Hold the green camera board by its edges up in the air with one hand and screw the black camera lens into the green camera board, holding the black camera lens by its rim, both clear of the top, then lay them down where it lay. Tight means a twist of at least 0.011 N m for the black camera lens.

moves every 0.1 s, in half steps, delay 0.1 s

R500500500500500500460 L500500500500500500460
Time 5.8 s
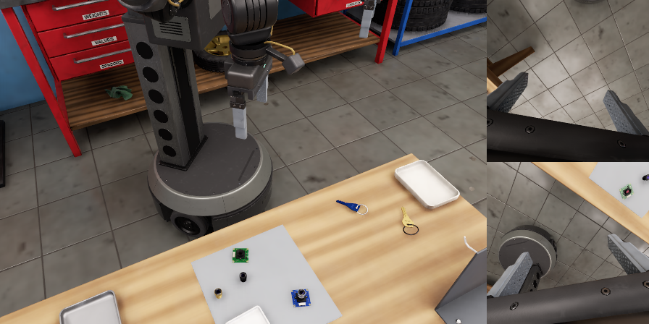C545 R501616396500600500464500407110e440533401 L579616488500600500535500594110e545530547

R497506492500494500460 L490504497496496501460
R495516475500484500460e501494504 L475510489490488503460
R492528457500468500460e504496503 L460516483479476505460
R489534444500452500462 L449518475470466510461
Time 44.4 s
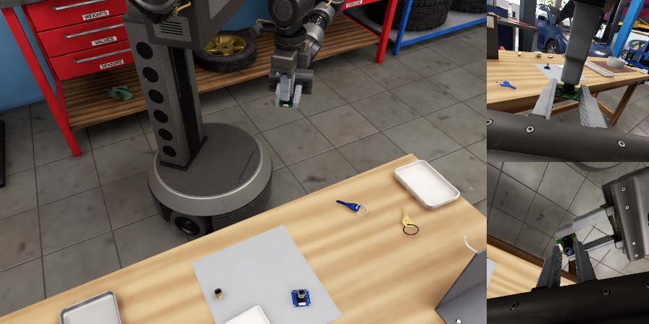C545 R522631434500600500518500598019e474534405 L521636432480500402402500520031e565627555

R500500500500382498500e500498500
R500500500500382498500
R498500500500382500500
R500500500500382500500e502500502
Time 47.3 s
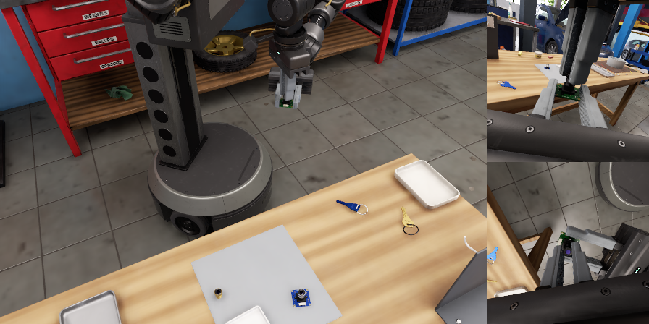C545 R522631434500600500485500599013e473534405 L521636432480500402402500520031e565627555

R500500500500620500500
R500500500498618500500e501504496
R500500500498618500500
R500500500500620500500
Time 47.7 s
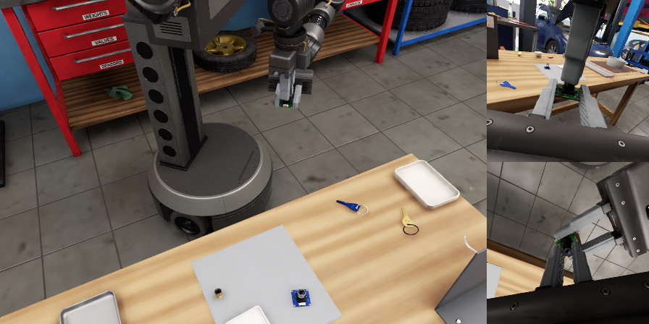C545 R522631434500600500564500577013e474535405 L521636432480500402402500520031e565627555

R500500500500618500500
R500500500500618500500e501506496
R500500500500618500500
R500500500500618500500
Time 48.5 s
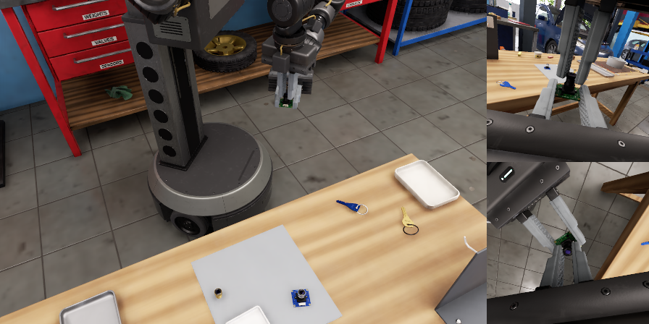C545 R522631434500600500570500429013e474536404 L521636432479500402402500521031e565627555

R500500500500618500500
R500500500500618500500e500504498
R500500500500618500500
R500500500500594500500
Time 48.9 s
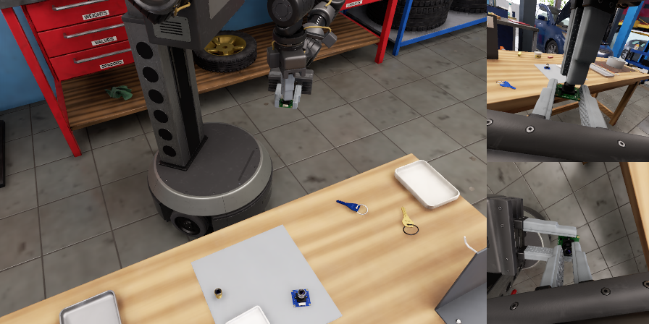C545 R522631434500600500495500400013e474536404 L521636432480500402402500520031e565627555

R500500500500548500500
R500500500500514500500
hold
hold
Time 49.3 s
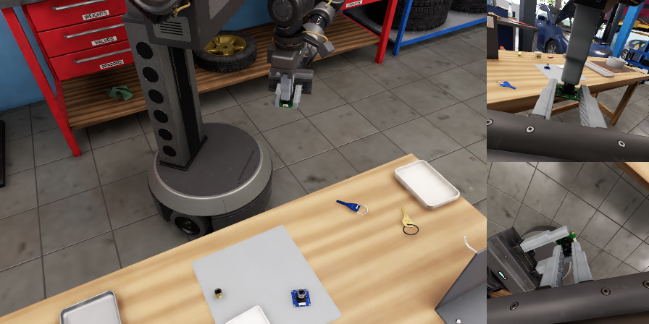C545 R522631434500600500463500407013e474536404 L521636432480500402402500520031e565627555

R498500500500500500506
hold
hold
hold
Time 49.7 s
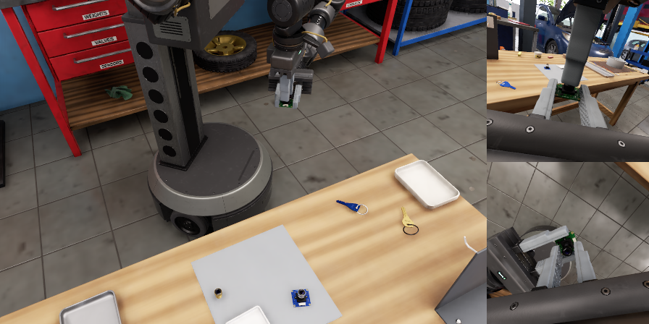C545 R522631434500600500463500407019e474536404 L521636432480500402402500520031e565627555

R502498500500474500500
R502498500500430500500e502502500
R500500502500396500500
R498500502500384500500
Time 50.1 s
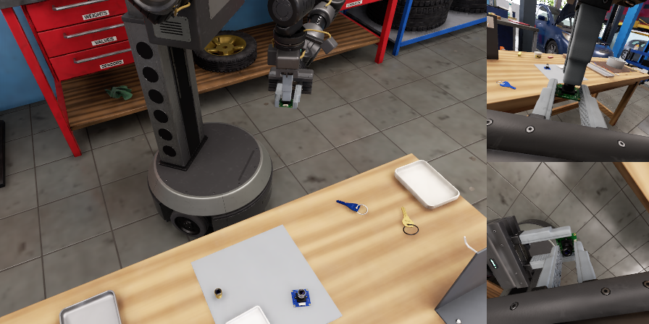C545 R522631434500600500503500400019e474536404 L521636432480500402402500520031e565627555

R500500500500382500500e500498502
R500498500500382500500
R500500500500382500500
R500500500500382500500e502498500
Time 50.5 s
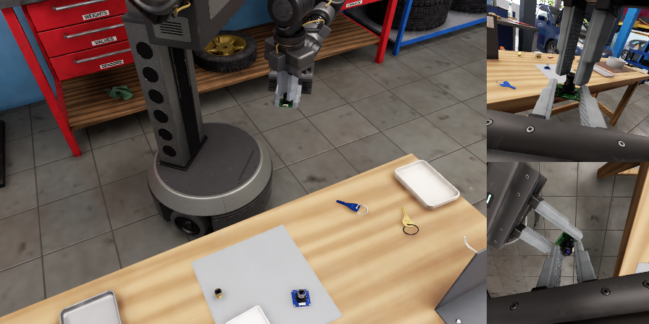C545 R522631434500600500577500436019e473535404 L521636432480500402402500520031e565627555

R500500500500382500500
R500500500500380500500
R500500500500382500500e500500502
R500500502500382500500
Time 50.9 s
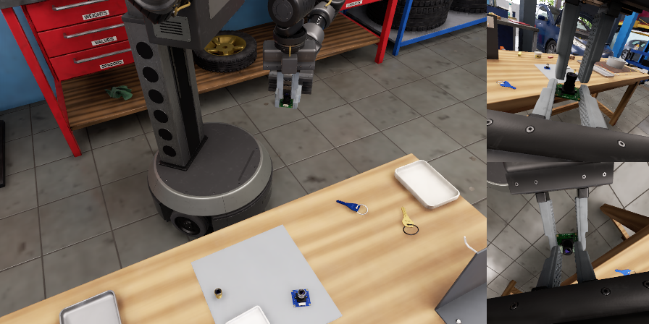C545 R522631434500600500599500513019e474535404 L521636432480500402402500520031e565627555

R500500502500382500500
R500498500500382498500e500498500
R500498500500382498500
R500500500500382500500
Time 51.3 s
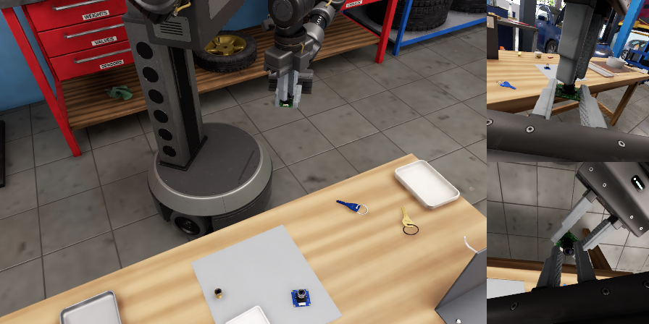C545 R522631434500600500557500582019e473535404 L521636432480500402402500520031e565627555

R500500500500380500500e501498504
R500500502500382500500
R500500500500382500500
R498500500500380500500e500500500
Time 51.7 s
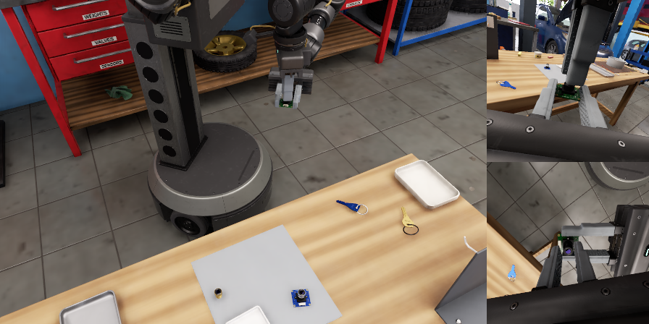C545 R522631434500600500477500597019e474534405 L521636432480500402402500520031e565627555

R500498500500382500500
R500500500500382500500
R500500500500382500500
R500500500500382500500e498502498
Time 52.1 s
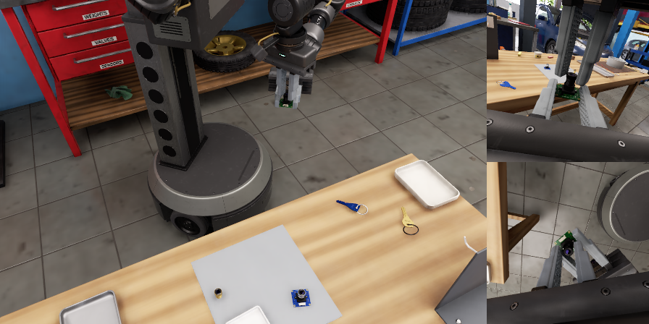C545 R522631434500600500412500548019e474533406 L521636432480500402402500520031e565627555

R500498502500382500500
R500500500500382500500
R500500500500380500500
R500500500500382500500e500500500
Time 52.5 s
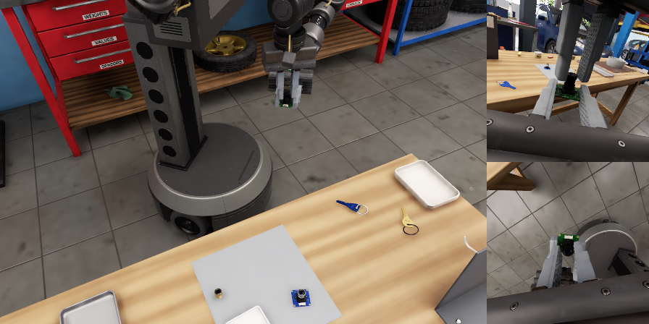C545 R522631434500600500405500468019e474533406 L521636432480500402402500520031e565627555

R500500500500406500497
R500500500500450500500
R500500500500486500497
hold
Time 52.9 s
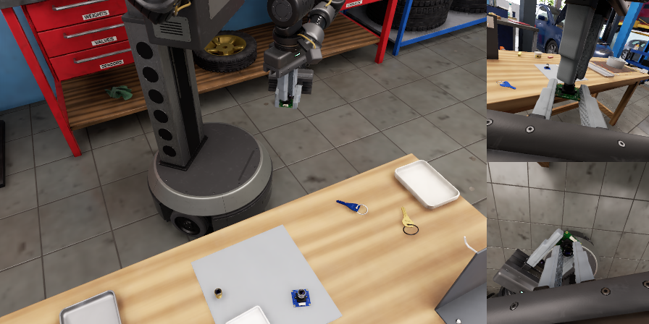C545 R522631434500600500428500431014e474533406 L521636432479500402402500521031e565627555

R500498502500502500497
hold
R500500500500524500500
R500500500500568500500
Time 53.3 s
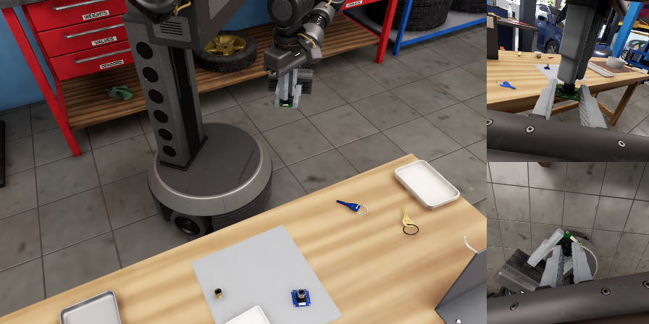C545 R522631434500600500424500435013e474533406 L521636432479500402402500521031e565627555

R500500500500604500500e501504496
R500498500500616500500
R500500500500618500500
R500500500500618500500e499504496
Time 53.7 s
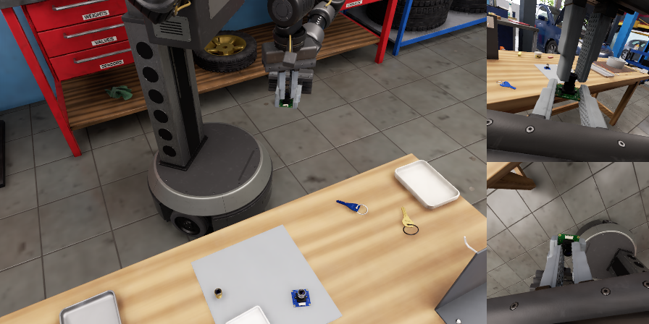C545 R522631434500600500400500506013e474533406 L521636432480500402402500520031e565627555

R500498502500620500500
R500498500500618500500
R500500500500620500500
R500500500500618498500e497506496
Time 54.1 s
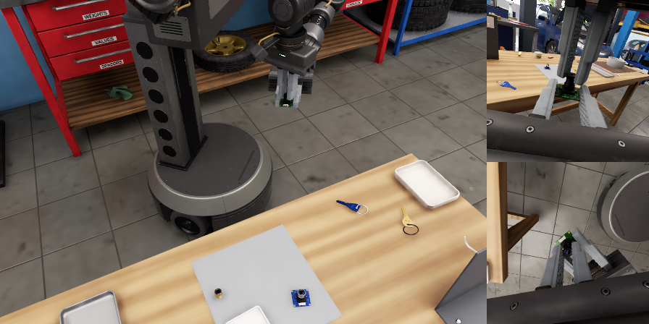C545 R522631434499600500438500578013e474533406 L522636432480500402402500520031e565627555

R500500500500618498500
R500500500500618500500
R500498500500620500500e502504498
R500498500498618500500
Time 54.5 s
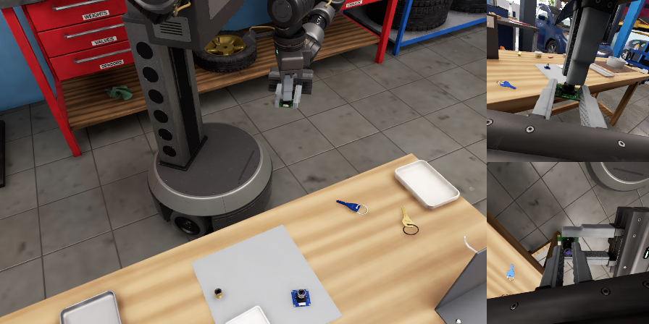C545 R522631434500600500516500599013e474534405 L522636431480500402402500520031e565627555

R500500500500618500500
R500500500500618500500e502504500
R502500500500618500500
R500500500500618500500
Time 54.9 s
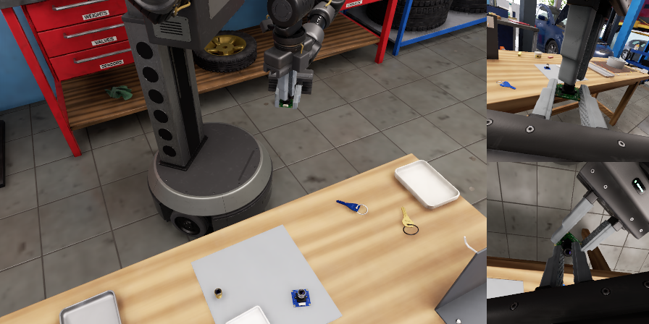C545 R522631434500600500584500554013e474535404 L521636431480500402402500520031e565627555

R500498500500618500500e500504498
R500498500498618500500
R500500500500618500500
R500500498500620500500e500504498
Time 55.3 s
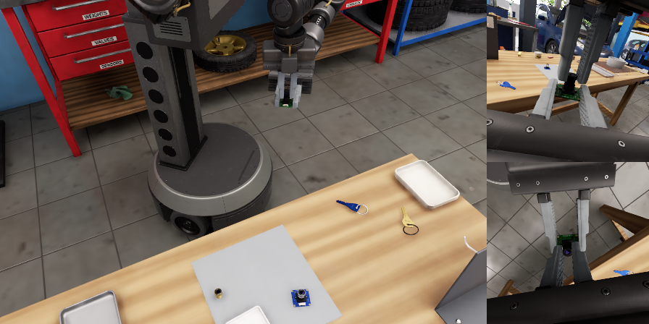C545 R522631434500600500597500474013e474535404 L521636431480500402402500520031e565627555

R500500498500618500500
R500500498500618500500
R500500500500618500500e500504498
R500498500500618500500
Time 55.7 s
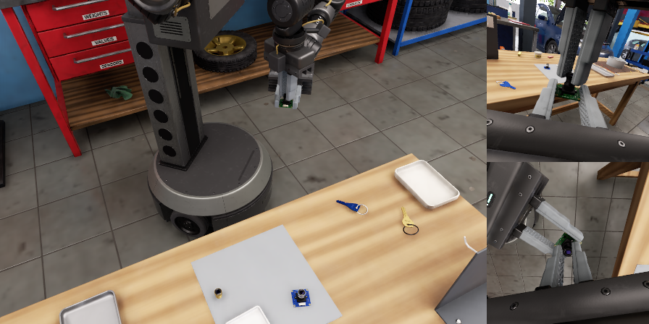C545 R522631434500600500545500411013e473536404 L521636431480500402402500520031e565627555

R500498500500618500500
R500498500500620500500e502504498
R500500500500594500500
R500500500500550500500
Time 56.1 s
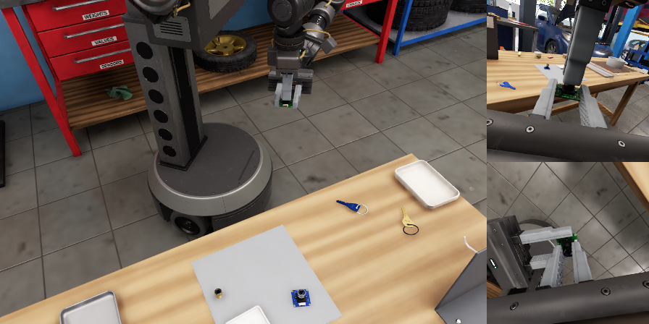C545 R522631434500600500470500405013e474537403 L521636432480500402402500520031e565627555

hold
hold
hold
R498500500500500500506
hold
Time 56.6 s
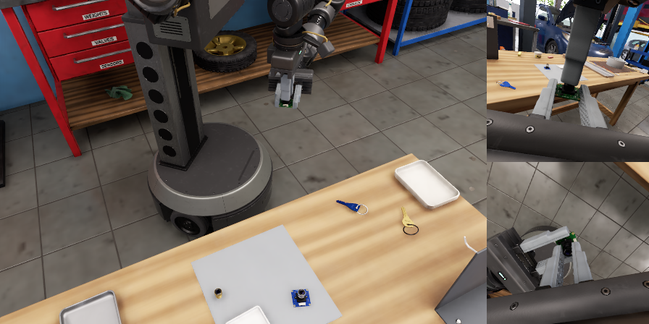C545 R522631434500600500464500407013e474537403 L521636432479500402402500521031e565627555

hold
hold
R500498502500474500500
R500498502500430500500
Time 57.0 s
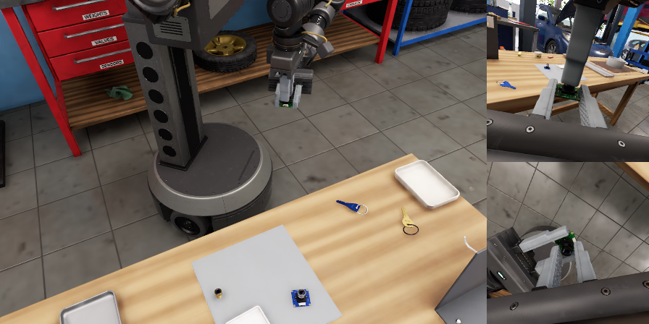C545 R522631434500600500469500405019e473537403 L521636432480500402402500520031e565627555

R500500500500396500500
R502500500500384500500e502500500
R502500500500382500500
R500500500500382500500
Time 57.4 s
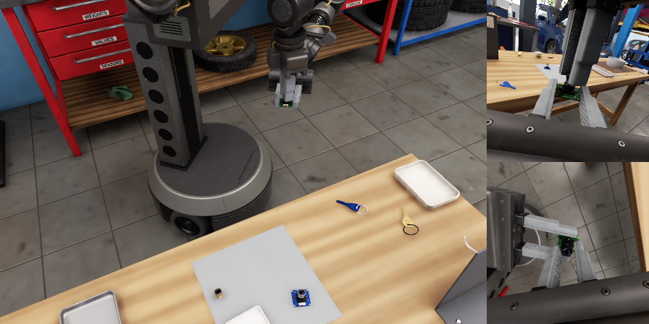C545 R522631434500600500544500410019e474536404 L521636432480500402402500520031e565627555

R500500502500382500500e500498502
R500498502498382500500
R500500500498382500500
R500498500500382500500e500498500
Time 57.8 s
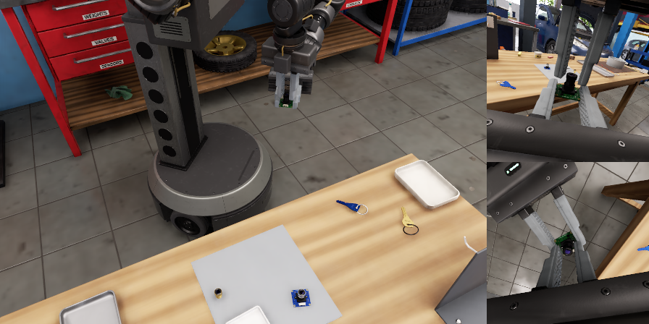C545 R522631434500600500596500472019e474535404 L521636432480500402402500520031e565627555

R500500500500382500500
R500500500500380500500
R498500500500380500500e500500502
R500498502500382500500
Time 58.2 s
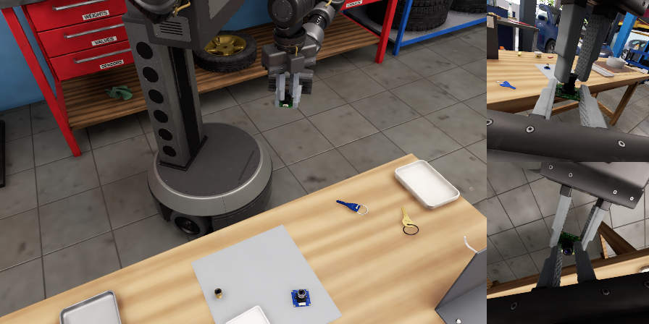C545 R522631434500600500585500553019e474535405 L521636432480500402402500520031e565627555

R500500500500382500500
R500500500500382500500e500498500
R500500500500382500500
R500500500500382500500
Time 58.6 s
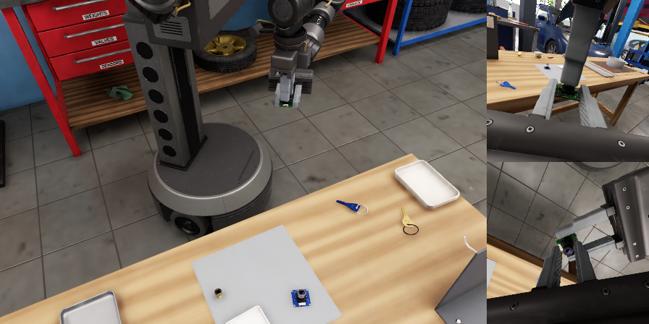C545 R522631434500600500518500598019e474535405 L521636432480500402402500520031e565627555

R500500500500382500500e500498502
R500498502500382500500
R500500502500382500500
R500500500500382500500e498500498
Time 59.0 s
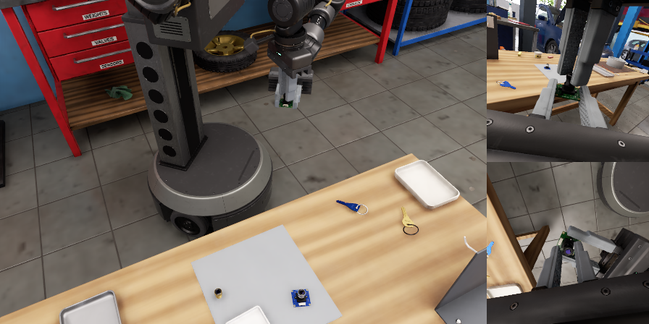C545 R522631434500600500440500580019e474534406 L521636432480500402402500520031e565627555

R500500500500380500500
R500498500500380500500
R500500500500382500500
R500498500500382500500e498500500
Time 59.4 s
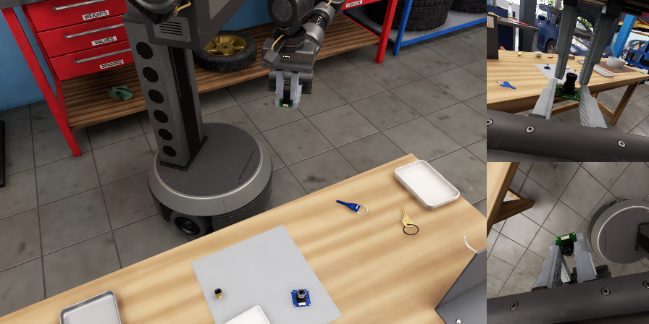C545 R522631434500600500400500508019e474533406 L521636432480500402402500520031e565627555

R500500500500382500500
R500500500500382500500
R500500500500406500497
R500498502500450500500
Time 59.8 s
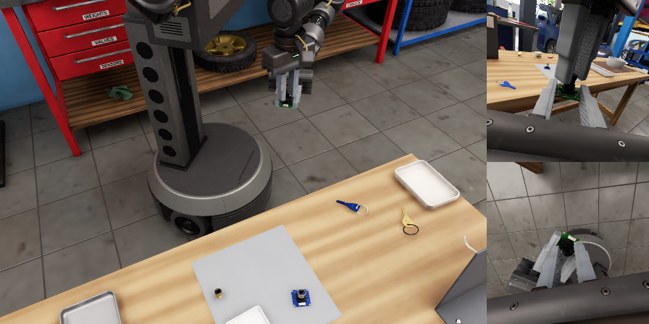C545 R522631434500600500423500436017e473533406 L521636432480500402402500520031e565627555

R500500502500486500497
R500500500
R500500500500500502497
hold
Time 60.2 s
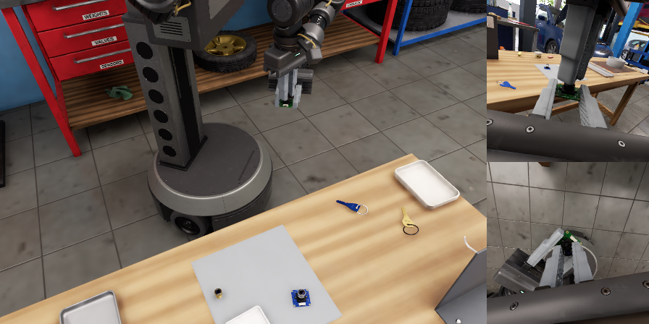C545 R522631434500600500428500431014e474532406 L521636431480500402402500520031e565627555

R500500500500500500497
hold
R498500500500526500500
R500500500500570500500e501506496
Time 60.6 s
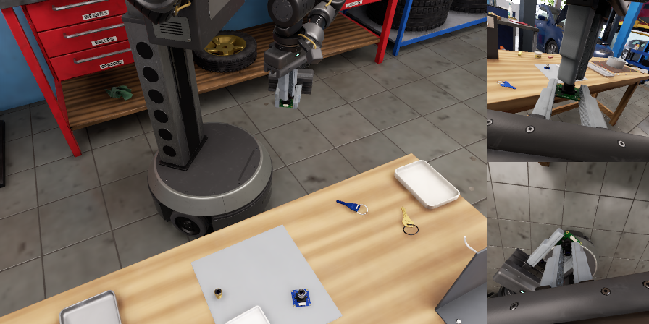C545 R522631434500600500424500435013e474533406 L521636431480500402402500520031e565627555

R500500500500604500500
R500500500500618500500
R500500500500618500500e501504496
R500498500500620500500
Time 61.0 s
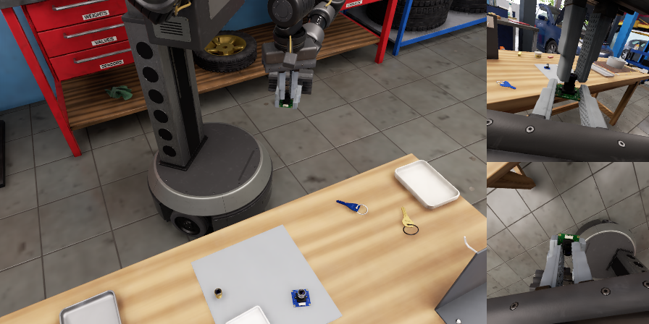C545 R522631434500600500400500506013e474533406 L521636431480500402402500520031e565627555

R500500500500620500500
R500500500500618500500e500504498
R500500500498618500500
R500500500498618500500
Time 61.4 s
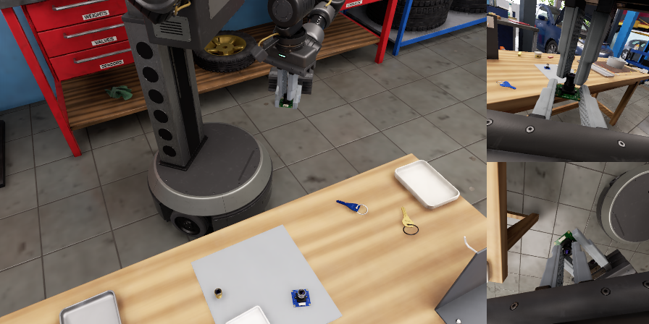C545 R522631434500600500438500578013e474534405 L521636432480500402402500520031e565627555

R500500500500620500500e500504498
R500500500500620500500
R500500500500620500500
R500500500498618500500e500504498
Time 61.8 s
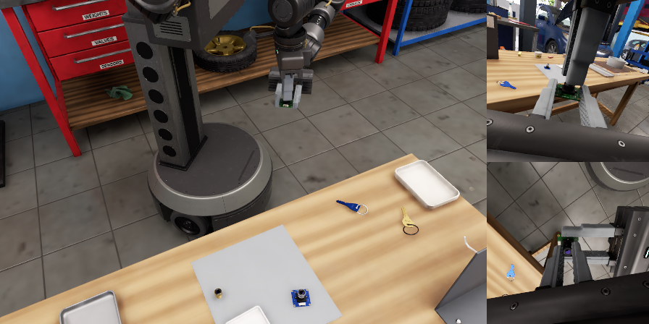C545 R522631434500600500517500599013e474534405 L521636431480500402402500520031e565627555

R500498500498618500500
R500500500500616500500
R500500500500618500500
R500500500500618500500e501506496
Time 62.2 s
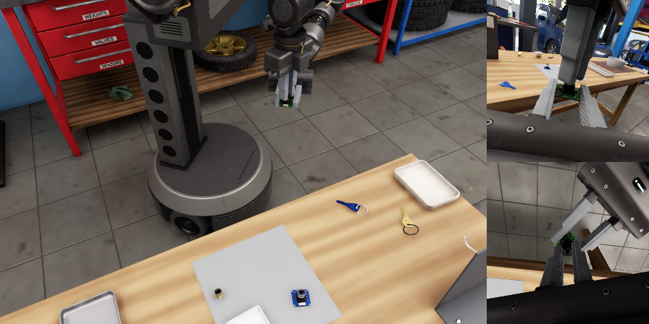C545 R522631434500600500584500554013e474535405 L521636431480500402402500520031e565627555

R500500500500618500500
R500500500500618500500
R500500500498620500500
R500500500498620500500e502504498
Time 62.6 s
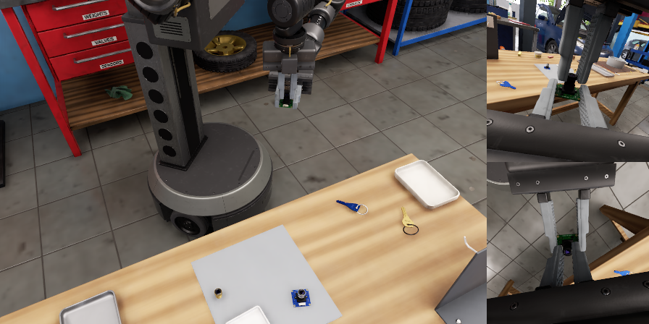C545 R522631434500600500596500473013e474535404 L521636431480500402402500520031e565627555

R500500500500618500500
R500500500500618500500
R500500498500618500500e501502496
R500498500500618500500
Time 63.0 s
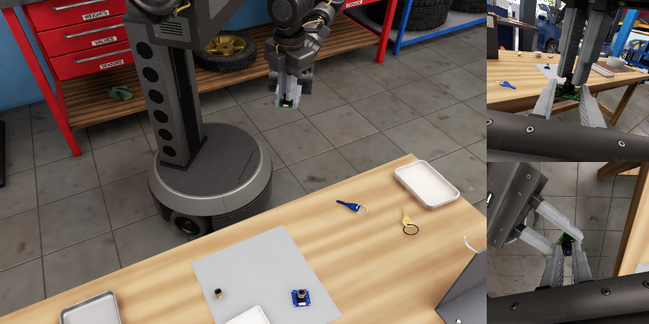C545 R522631434500600500545500411013e474536404 L521636431480500402402500520031e565627555

R500500500500618500500
R500500500500618500500e500506498
R500500500500594500500
R500500500500550500500
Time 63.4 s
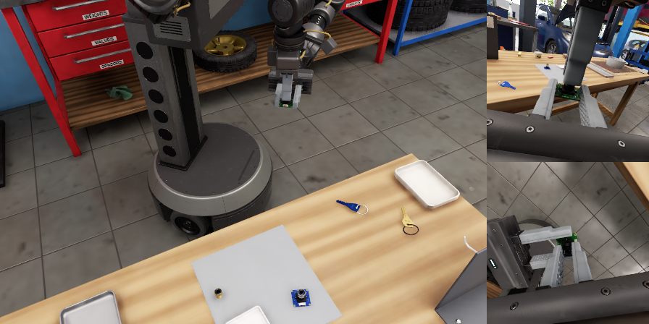C545 R522631434500600500470500405013e474537403 L521636432480500402402500520031e565627555

hold
hold
hold
R500500500500498500506
hold
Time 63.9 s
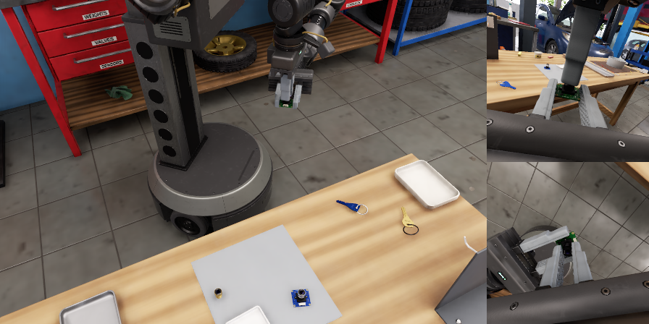C545 R522631434500600500464500407013e474537403 L521636431480500402402500520031e565627555

hold
hold
R500500500500476500500
R500500500500432500500
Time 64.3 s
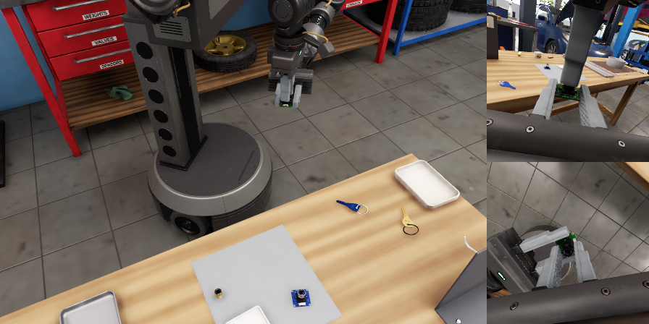C545 R522631434500600500469500405019e474537403 L521636432480500402402500520031e565627555

R500498500500398500500
R500498502500384500500e498500498
R500498502500380500500
R500500502500380500500
